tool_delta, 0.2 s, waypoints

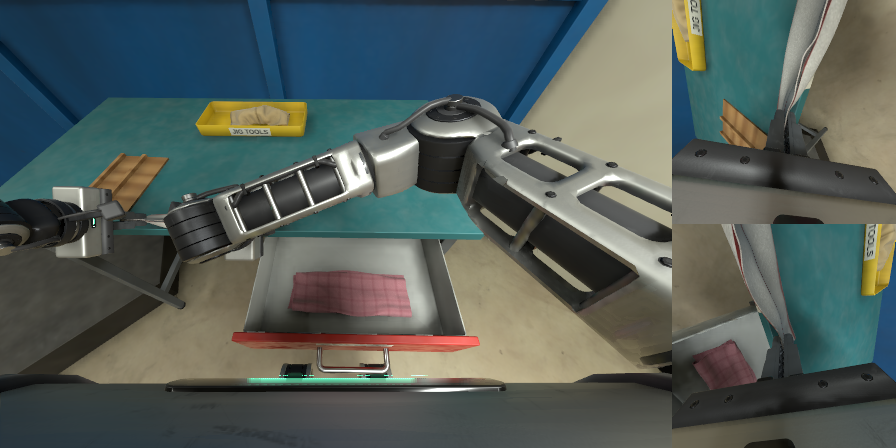R -148 375 269, 0 78 62, 2 -62 78, 3. L -412 375 274, 0 79 62, -1 62 -79, 3. Base. Head 0 55. Camera 1298, 0 82 57, 100 0 0

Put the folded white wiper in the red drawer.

R495513479506500500497 L505488479494500500497 B500500500
